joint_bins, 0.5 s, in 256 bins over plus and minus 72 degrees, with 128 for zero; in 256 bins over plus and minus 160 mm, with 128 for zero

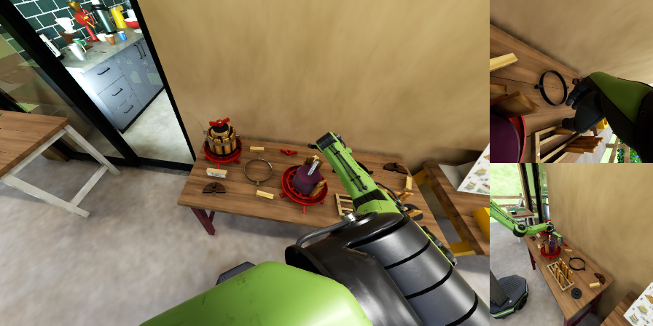R joints 9 48 74 -87 55, 371 -632 203, -40 -18 -90, 30 -95 6, 26, tips 15 27 124, 24 67 125, 7 68 126, -10 40 66. Torso joints 871. Base. Head -23 53. Camera 119 -29 838, 56 -24 -80, -39 -92 0

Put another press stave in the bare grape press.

95 150 131 155 154 68 128 128 128 128 128 128 128 128 128 128 128 128 128 128 128 128 128 128
